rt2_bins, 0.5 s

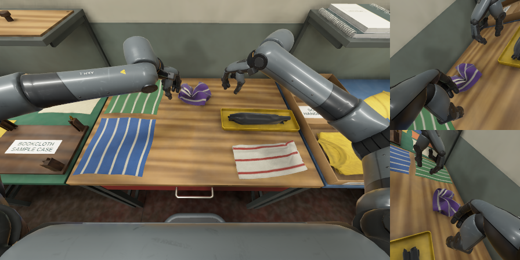R 621 -153 899, -3 -1 -100, 74 67 -3, 30, tips 17 23 124, 26 70 125, 6 70 125, -13 40 67. L 591 90 901, -3 0 -100, -92 39 3, 31, tips 17 -23 123, 26 -71 125, 6 -70 125, -13 -40 67. Base. Head 0 55. Camera 122 0 1305, 57 0 -82, 0 -100 0

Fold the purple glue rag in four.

0 128 147 122 130 117 175 174 128 128 128 128 128 128 128 128 128 128 128 128 147 148 122 131 116 59 174 128 128 128 128 128 128 128 128 128 128 128 128 128 128 128 128 128
